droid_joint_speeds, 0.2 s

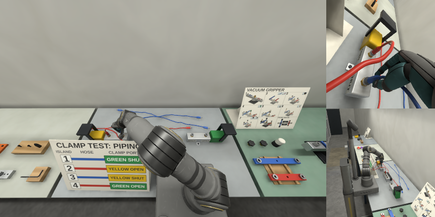R joints -79 33 -35 101 -112 -27 110, 356 421 102, 2 -1 -100, 38 93 0, 3, tips 8 26 105, 14 46 105, 5 39 55. Torso joints 581. Base. Camera 17 158 701, 66 0 -75, -1 -100 0

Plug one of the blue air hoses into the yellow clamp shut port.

[-0.01, 0.02, 0.02, 0.00, 0.02, 0.02, 0.00, 1.00, -0.001, 0.005, -0.006, 0.002, -0.006, -0.006, 0.000, 0.000, 0.000, 0.000, 0.000, 0.000, 0.00]
